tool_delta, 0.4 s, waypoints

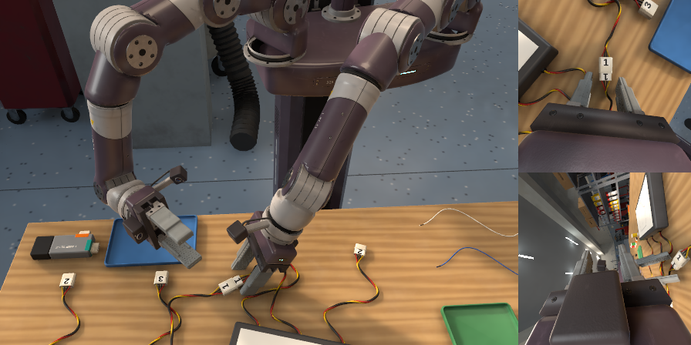R -117 564 418, 69 -11 -72, 13 99 -3, 50. L -29 689 445, -45 88 -14, -33 -2 94, 44. Camera 707, 0 69 72, 100 1 0

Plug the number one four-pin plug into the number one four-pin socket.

R500500500 L506501469500500500501
